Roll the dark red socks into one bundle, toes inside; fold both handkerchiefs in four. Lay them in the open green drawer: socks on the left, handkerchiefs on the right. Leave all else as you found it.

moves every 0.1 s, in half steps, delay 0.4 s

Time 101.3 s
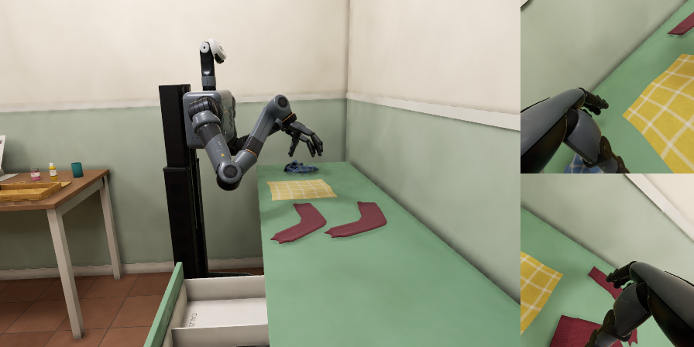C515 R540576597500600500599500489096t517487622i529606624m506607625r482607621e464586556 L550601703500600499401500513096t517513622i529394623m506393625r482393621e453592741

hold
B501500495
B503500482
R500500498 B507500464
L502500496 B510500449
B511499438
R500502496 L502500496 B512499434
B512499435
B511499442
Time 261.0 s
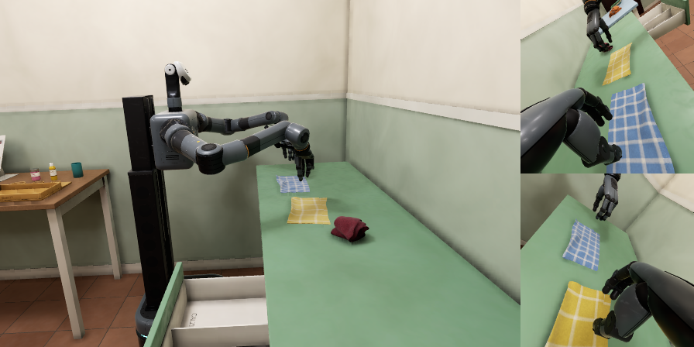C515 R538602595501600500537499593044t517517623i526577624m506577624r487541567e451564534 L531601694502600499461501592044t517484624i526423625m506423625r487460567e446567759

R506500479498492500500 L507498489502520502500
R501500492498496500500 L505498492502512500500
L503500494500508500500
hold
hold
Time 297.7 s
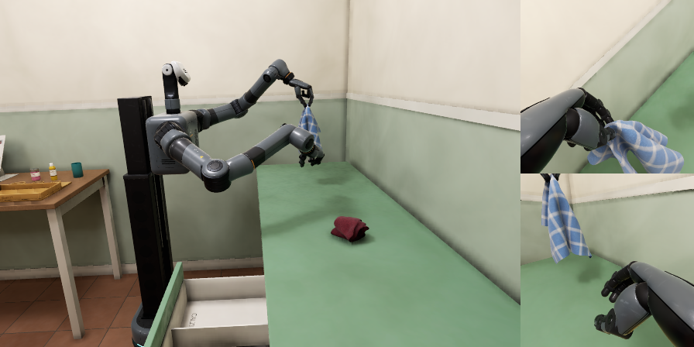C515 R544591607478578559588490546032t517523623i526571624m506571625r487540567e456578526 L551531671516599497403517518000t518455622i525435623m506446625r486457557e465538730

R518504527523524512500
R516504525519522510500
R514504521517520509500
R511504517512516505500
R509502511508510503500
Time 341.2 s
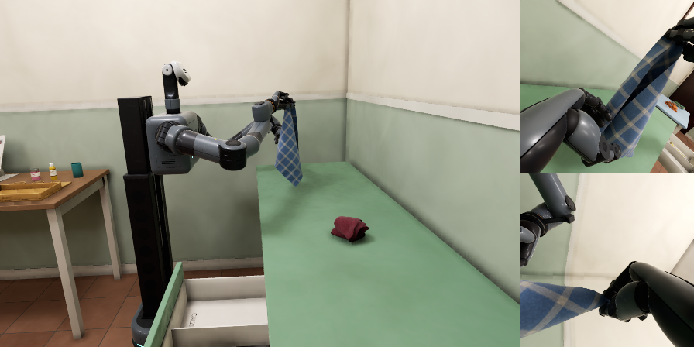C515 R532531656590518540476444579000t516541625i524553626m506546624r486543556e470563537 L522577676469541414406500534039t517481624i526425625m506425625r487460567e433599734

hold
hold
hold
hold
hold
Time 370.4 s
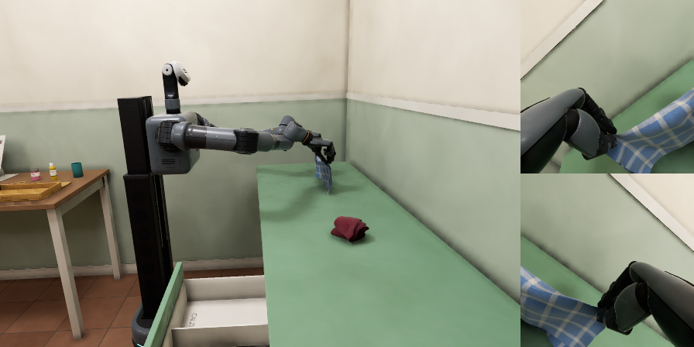C515 R573596636534594501594466502000t517531623i523546623m506546624r486542557e481555560 L571594694534594501406534498000t516467623i523453624m506456623r486457556e453582733

hold
hold
hold
hold
hold
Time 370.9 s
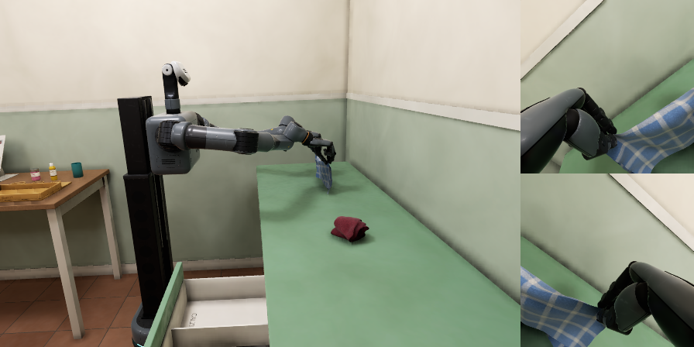C515 R573596636534594501594466502000t517531623i523546623m506546624r486542557e481555560 L571595694534594501406534497000t516467623i523453624m506456623r486457556e453582733

hold
hold
hold
hold
hold
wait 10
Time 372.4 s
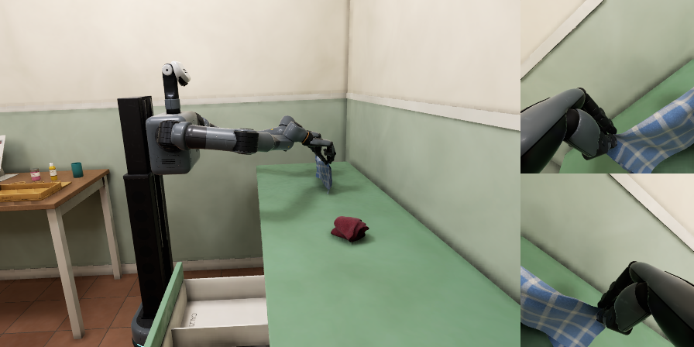C515 R573596636534594501594466502000t517531623i523546623m506546624r486542557e481555560 L571595694534594501406534497000t516467623i523453624m506456623r486457556e453582733

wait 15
R490506481 L491504483
R481512461e488498455 L481510463
R472518448500498500500 L472518446500498500500
R465524445500498498500 L465522443500498498500
R456538457499500492500 L454538458501500492500
R448550478499500488500 L446550478501500488500
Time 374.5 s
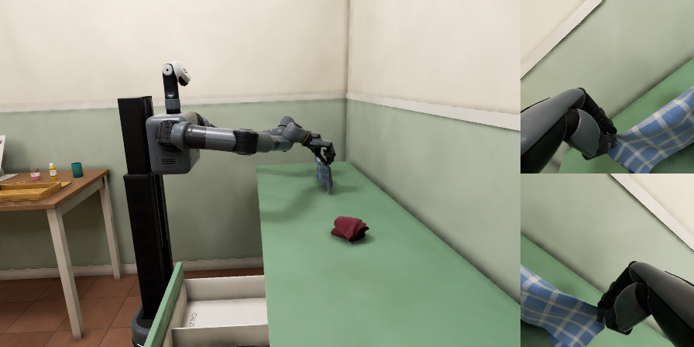C515 R572597634534594501594466502000t517531623i523546623m506546624r486542557e480555559 L570596692534594501406534497000t516467623i523453624m506456623r486457556e453582733

R441556493499500490500e479532468 L439556491499500488500
R440554499499500492500e482528475 L438554497499500492500
R438556497e482530479 L436554497
R436556497e483530483 L436552497
R436552497e483530485 L436552499
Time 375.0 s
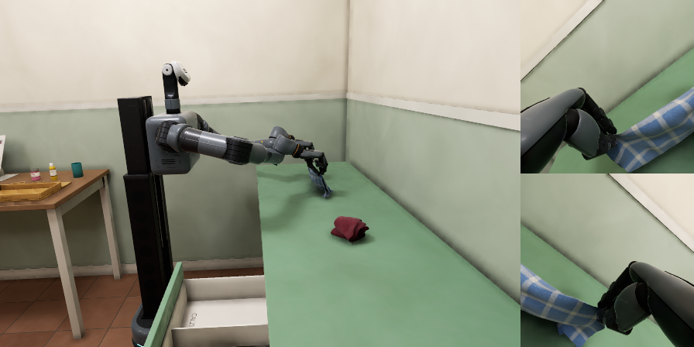C515 R560607623540592501592460503000t517531623i523546623m506546624r486542557e474560543 L558605681540592502408540497000t516467623i523453624m506456623r486457556e446591732

R436548499e483528485 L436548499
R438540499e485522487 L438538497
R442530497e487518491 L442530497
R444524497e487516489 L442524497500500500500
R444520499e487514489 L442520499
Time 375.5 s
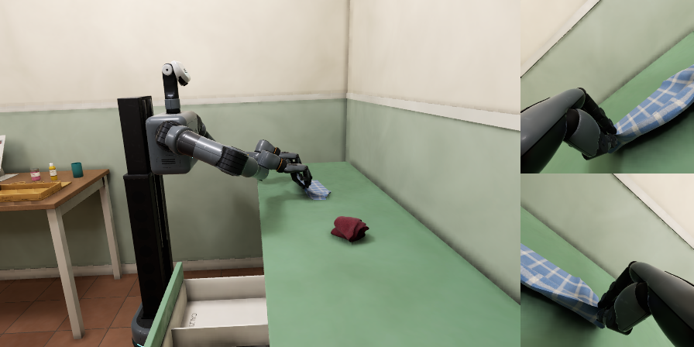C515 R542621623542591501591458504000t517531623i523546623m506546624r486542557e469568538 L540620681542591502409542497000t516467623i523453624m506456623r486457556e429599736

R450516500e489512493 L450514500
R462512499 L462510499
R480506500t502516495i500499499m500498497r500500502 L480508500t502486495i500503498m500500498r500501502
R494502500t501505499i501511502m500511500r500498506 Lt501497499i501489502m500487501r500501505
Rt500496500i501514500m500515500r500498507 Lt501506500i502482501m500479502r500502509
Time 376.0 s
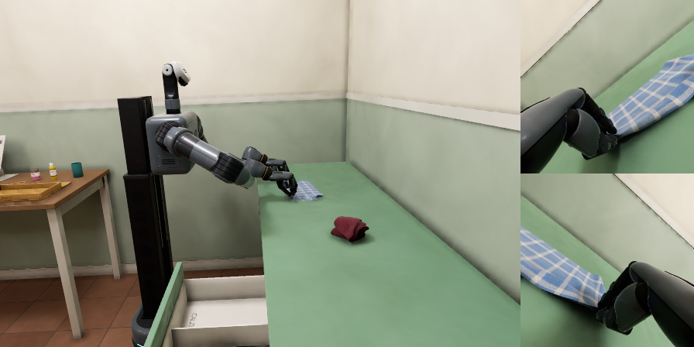C515 R526628622542591501591458504000t517531623i523546623m506546624r486542557e465573534 L524627680542591502409542497000t516467623i523453624m506456623r486457556e414601738

Rt500492501i502517501m500518501r500499506 Lt500509501i502482500m500482501r500502508
Rt500492501i501513500r500500505 Lm500488501r500501505
Lt500504501m500496500r500500502
hold
hold
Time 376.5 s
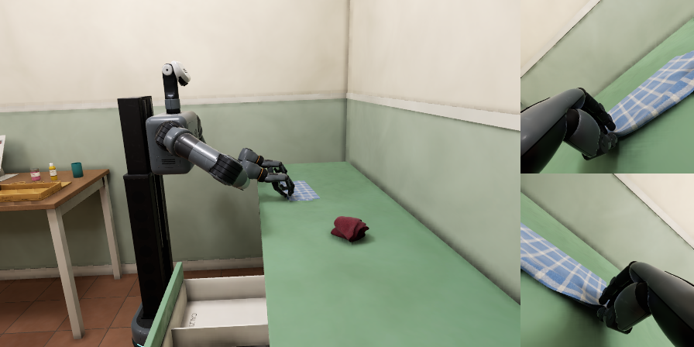C515 R522630622542591501591458504009t517532623i524557624m506558624r487540563e464575534 L520628680542591502409542497011t517468623i525441625m506440624r487459563e410601739

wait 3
R492482499 L492482499e501488510
R486460499t500497500i500503500m500503500 L486460499t500502500i500498501m500497500
R484442499t500491500i501508500m500509500 L484444499t500508500i501492501m500491500
R486436499500498502500t500490500i501510500m500510500e503468488 L486436499500502502500t500510500i501490500m500489500
R498446500497490510500 L498446500503510510500
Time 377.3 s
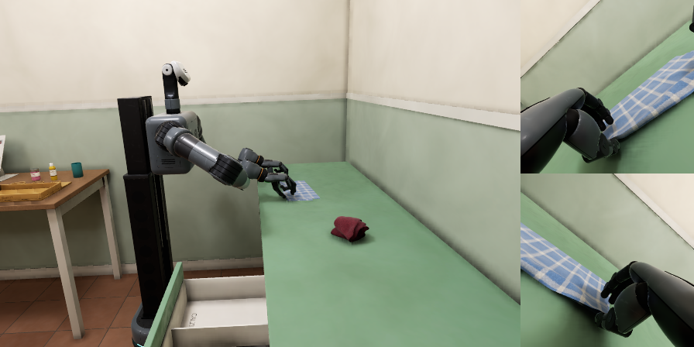C515 R522630622542591501591458504025t517526623i525567625m506567624r487541567e464575534 L520628680542591502409542497025t517474624i525432624m506433625r487460566e410601739

R510458499496480520500 L510460501504520520500
R518464501494476525500 L518466501504524524500m500499500
R522464502494474525500 L520468500504524524500
R525466506496474524500 L520468504504524524500
R525468510496474524500 L519468510502524524500t500502500i500498500m500498500
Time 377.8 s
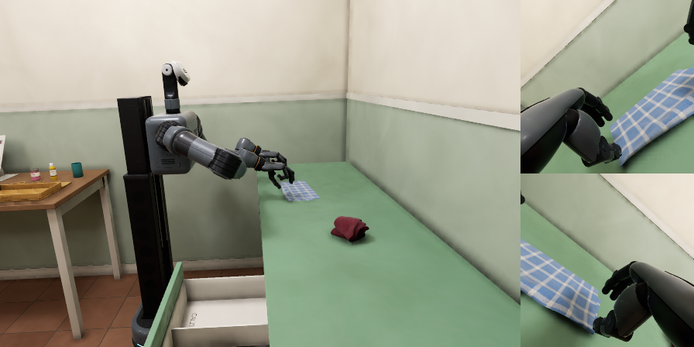C515 R519616622539592502592461507044t517517623i526577625m506577624r487541567e464567530 L517615680539592501408539500043t517483624i526423625m506423625r487460567e412594744

R523476516496474520500e513454511 L518470519502524524500t500508500i501492500m500493500
R520480520497472516500 L514472525504526520500t500513500i501487500m500487500
R516486519497468510500 L509476531503530514500t500517500i501485500m500484500
R511492515496466504500 L503480536503534508500t500516500i501487501m500484500
R511492515498466502500 L501480540502534504500
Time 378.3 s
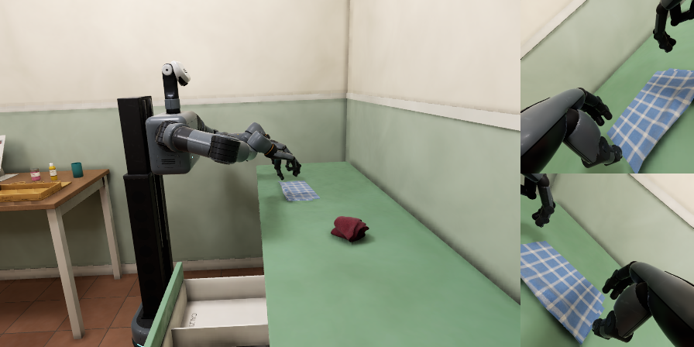C515 R525607623516599503594484531046t517516623i526578625m506578624r487541567e465554527 L522606681518598498404518523046t517485624i526422624m506421625r487460567e424578750

R511494515498464502500 L502484544502534504500i500495500
R511494517498464500500 L500484548502534504500t500501500
R512496519498466500500 L498484552502534504500t500501500
R512496521498466502500 L498484554502534504500
R512496521498464502500 L498484554502534504500
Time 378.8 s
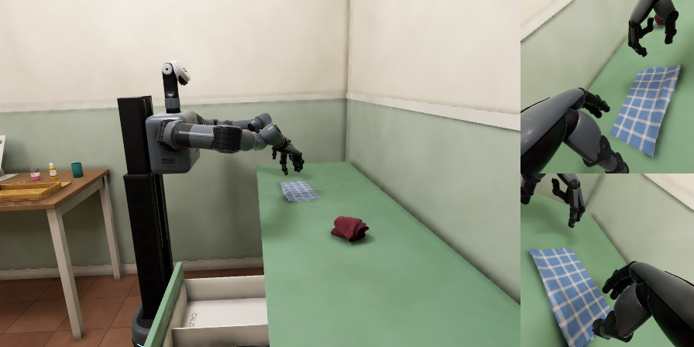C515 R529604628506600503581493558046t517516623i526578625m506578624r487541567e467547530 L523599690506600498414506550089t517506624i528401625m506400625r487460567e425565754

R512496523498464500500e516484529 L498484552502532504500
R512498523496466500500 L498486548502530504500
R512496523496464502500 L497488540502528504500
R512496523498464502500 L499488532502522504500
R512498523498464502500 L500492524502514502500
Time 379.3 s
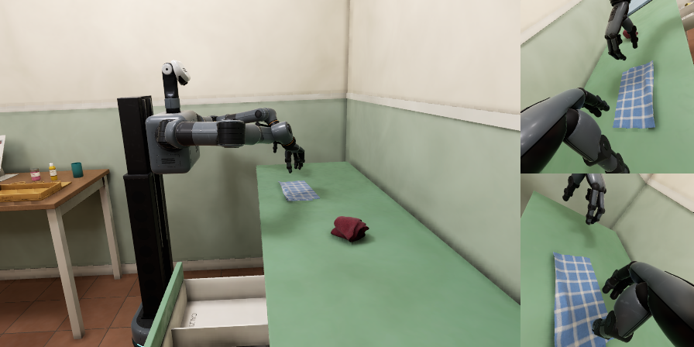C515 R532602633503600503557496582046t517516623i526578625m506578624r487541567e471543535 L523595705503600498434503575092t517507624i529399625m506399625r487460567e424561754

R512498521498466502500 L499496516502510502500
R512498521498468500500 L499498508
R510498521498468500500
R507498517498474500500 L500500500500500500500
R507498511498480500500
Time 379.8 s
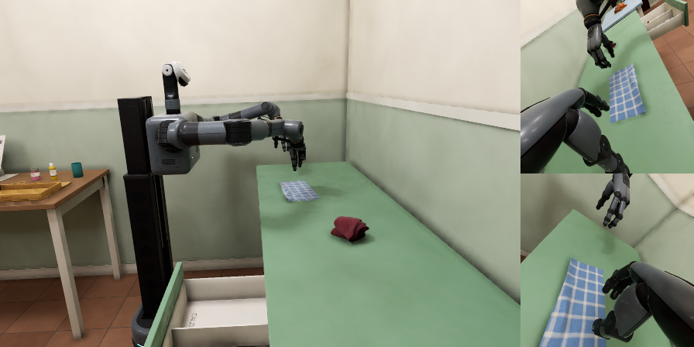C515 R536602640501600501527499596046t517516623i526578625m506578624r487541567e476544545 L523591715501600499453501588092t517508624i529399625m506399625r487460567e428562753

R505498508498486500500
R502498506500492502500
R502498504500496500500
hold
hold
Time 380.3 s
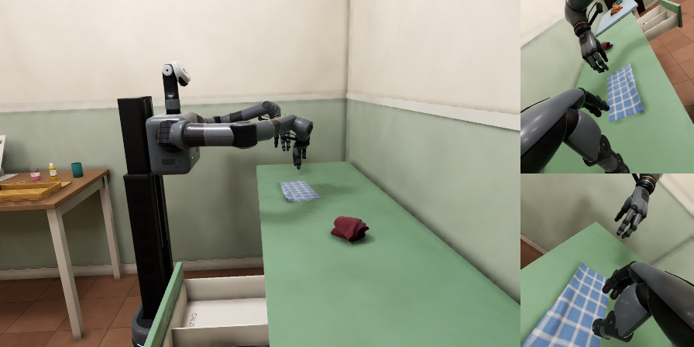C515 R538602645500600499501501600046t517516623i526578625m506578624r487541567e480548556 L523591716500600500455500589092t517508624i529399625m506399625r487460567e429562753

R500518504500498500500e500504504
R501538510500496500500e503512516
R501556518500494500500e502524522
R502566520500492500500e505530532
R502568520500492500500
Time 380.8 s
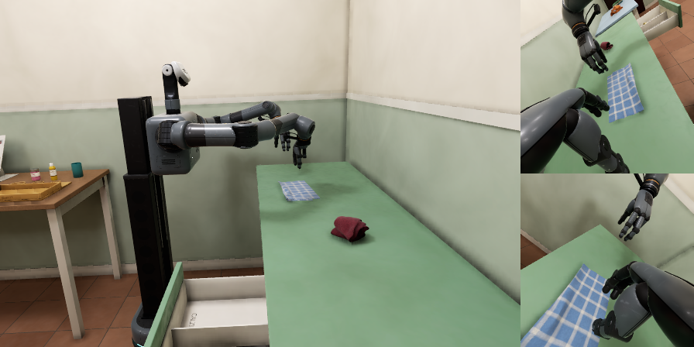C515 R539601645500600499497501600046t517516623i526578625m506578624r487541567e480549559 L523591716500600500455500589092t517508624i529399625m506399625r487460567e429562753

R501562516500494500500
R499560510
R500554504
R500546502
R500536500
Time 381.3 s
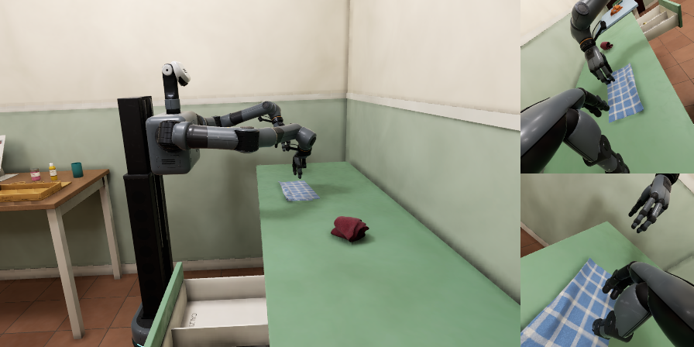C515 R539616650500600499490501600046t517516623i526578625m506578624r487541567e481555566 L523591716500600500455500589092t517508624i529399625m506399625r487460567e429562753

R500520498
hold
hold
hold
hold
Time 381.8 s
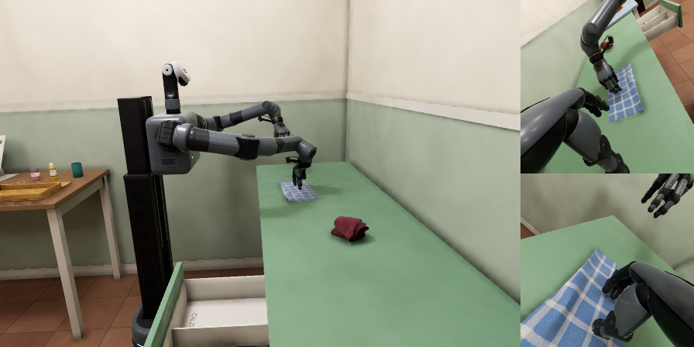C515 R539630651500600499489501599046t517516623i526578625m506578624r487541567e481563570 L523591716500600500455500589092t517508624i529399625m506399625r487460567e429562753

R500502500
R500508500
R500512500
R500514500
R500510500
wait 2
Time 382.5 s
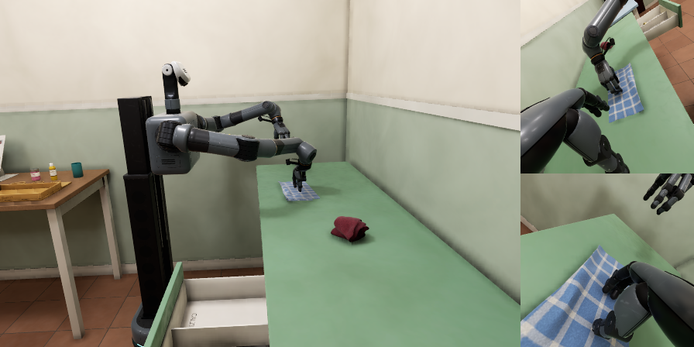C515 R539632651500600499489501599046t517516623i526578625m506578624r487541567e480564571 L522591716500600500455500589092t517508624i529399625m506399625r487460567e429562753

hold
R500510500m500501501
R500512500
hold
R500514498
Ri500501501
Rm500502501
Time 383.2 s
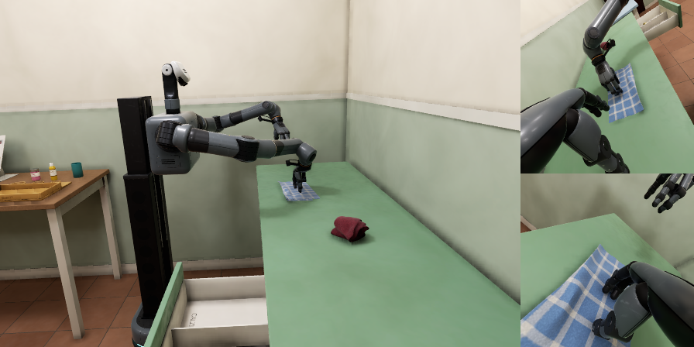C515 R539633651500600499489501599046t517515623i526578624m506577624r487541567e480564571 L522591716500600500455500589092t517508624i529399625m506399625r487460567e429562753

Rt499501501
hold
Rm500502501
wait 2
Rt500504499i500496499m500498500
Rt500506500i499494500m500495500
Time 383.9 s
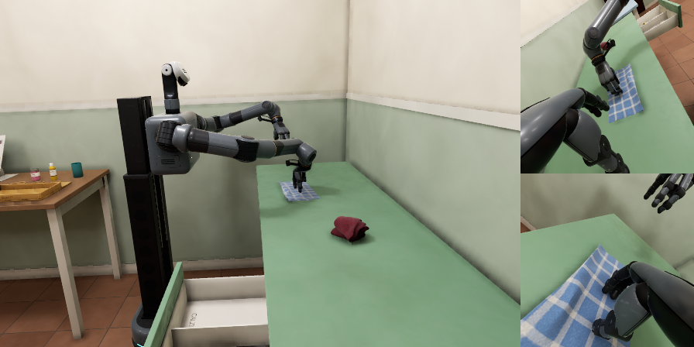C515 R539633651500600499489501599046t517515624i526577625m506578625r487541567e480564571 L522591716500600500455500589092t517508624i529399625m506399625r487460567e429562753

Rm500495500
R500516498t500506500i500495500m500495500
Rt500507500i499493500m500495500
Rm500495500
Ri499493500m500495500
Rt501508499i499493499m500495500
Rt501508499i499493499m500495500
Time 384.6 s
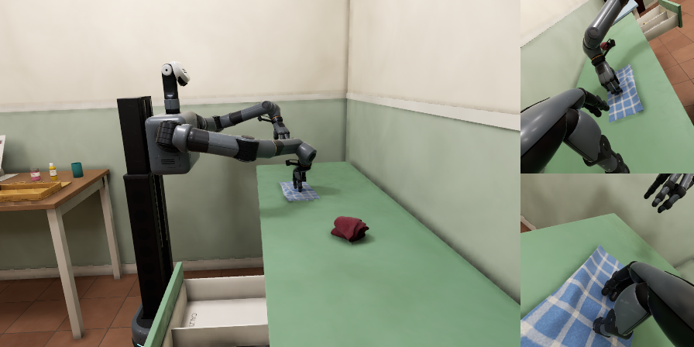C515 R539633652500600499489501599039t517518624i526573625m506573625r487541567e480564571 L522591716500600500455500589092t517508624i529399625m506399625r487460567e429562753

Rt501503500i499493500m500495500
Rt500502500m500495500
R498514500i499495500m500495500
Ri499493500m500495500
R500516496i499493500m500495500
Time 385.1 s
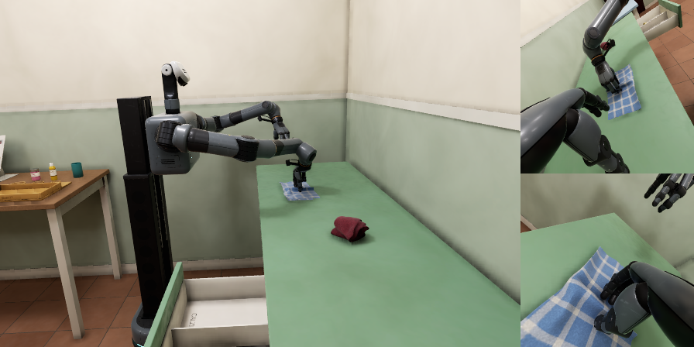C515 R539633651501600498489502599025t516522624i525564625m506565625r487541567e480564571 L522591716500600500455500589092t517508624i529399625m506399625r487460567e429562753

Ri499493500m500495500
Ri500498499m500494500
Rm500494500
Rm500494500
R500516498t501506499i500498499m500499499
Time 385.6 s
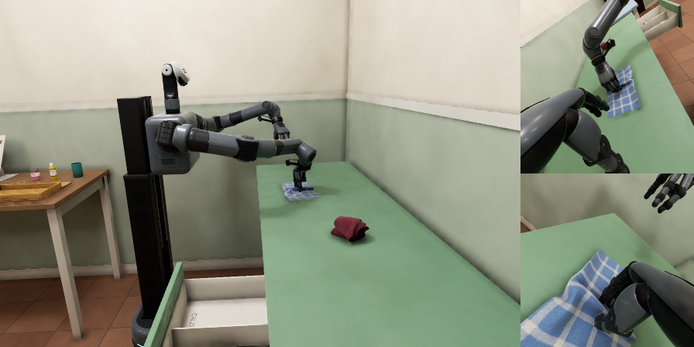C515 R539632652500600499489501599017t516523624i524555626m506557625r487541567e480564571 L522591716500600500455500589092t517508624i529399625m506399625r487460567e429562753

Rt501512498i500495499m500498498r500500498
Rt502517496i499492498m500496497r500500497
Rt502517496i499493498m500495497
Rt502515496i499493497m500495497r500500497
Ri499494498m500495498r500500497
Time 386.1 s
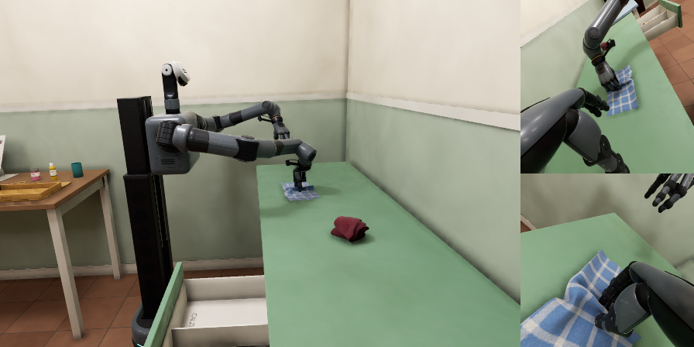C515 R539633651501600498489502599010t516524624i524553624m506549625r487541567e480564571 L522591716500600500455500589092t517508624i529399625m506399625r487460567e429562753

hold
Rr500500497
Ri499494497m500494497
R498512498t502514496r500501497
R498496498
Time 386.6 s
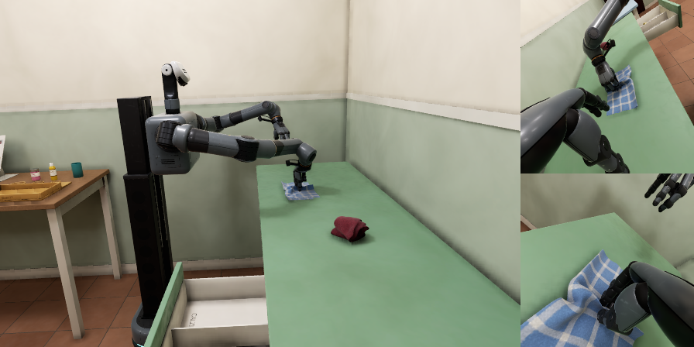C515 R539633651501600498489502599000t516532622i524548624m506549623r487541562e480564571 L522591716500600500455500589092t517508624i529399625m506399625r487460567e429562753

R498476498r500501498
R500458500r500501498
R498450500i499492497
R498448500r500501499
R500452500
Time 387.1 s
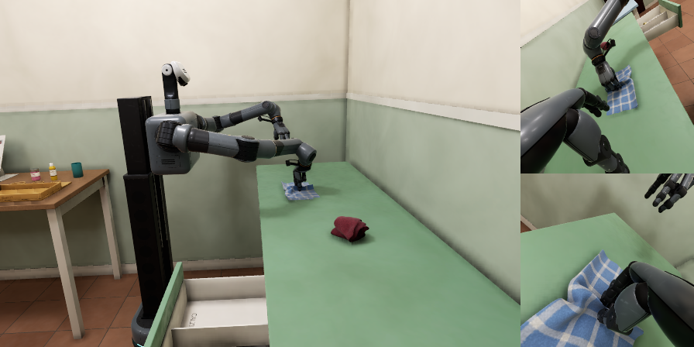C515 R539633651500600498489502599000t516532623i524549624m506548624r487541558e480564571 L522591716500600500455500589092t517508624i529399625m506399625r487460567e429562753

R502462498e504476496
R500472500
R498486500
hold
hold
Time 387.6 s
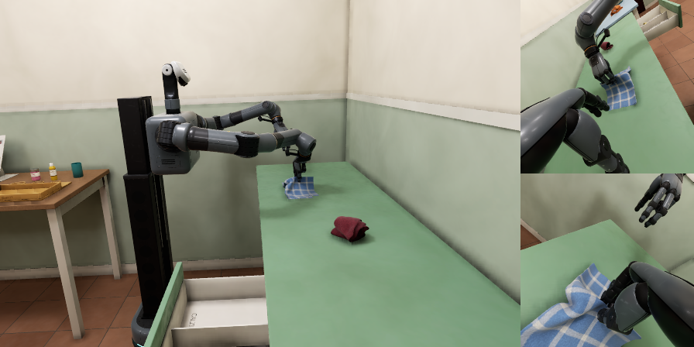C515 R539620651500600499489501599000t516532623i524549624m506548623r486543556e481559568 L522591716500600500455500589092t517508624i529399625m506399625r487460567e429562753

hold
R500480500
R500458500
R500438500
R498426496
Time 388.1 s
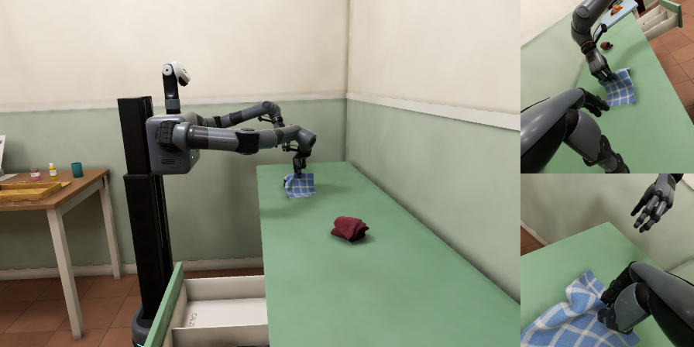C515 R539616651500600499489501599000t516532623i524549624m506548623r486543556e481556567 L523591716500600500455500589092t517508624i529399625m506399625r487460567e429562753

R495418484498500500500e501458482
R491422467498502500500e497458466
R487440439494510500500e487460441
R483462415490518501500 Le498496502
R480478403490520503500
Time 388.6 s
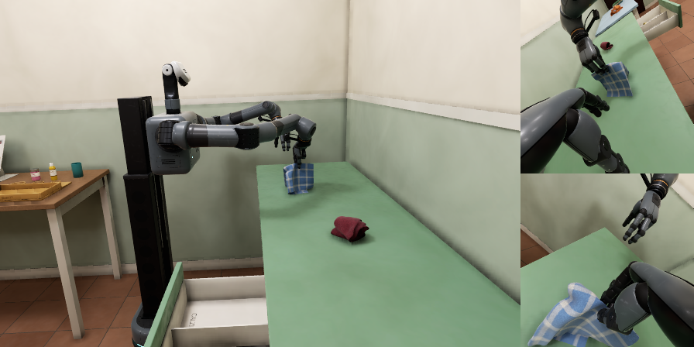C515 R539602651500600499489501599000t516532623i524549624m506548623r486543556e482551566 L523591716500600500455500589092t517508624i529399625m506399625r487460567e429562753

R478486401490518503500
R478494401490518503500
R480492399490518503500
R480492399490518503500e452480432
R480492399490518503500e449476438
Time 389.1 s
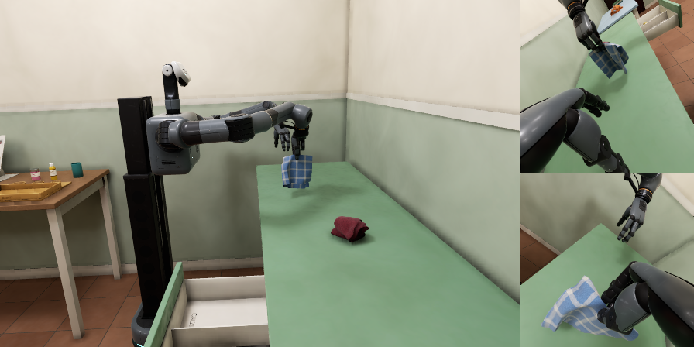C515 R535589630499600492502508600000t516532623i524549624m506548623r486543556e477541548 L523591716500600500455500589092t517508624i529399625m506399625r487460567e429561753

R478492399490518503500
R478492401490518503500
R482490405490518501500
R483492409490516501500
R484494425492514503500
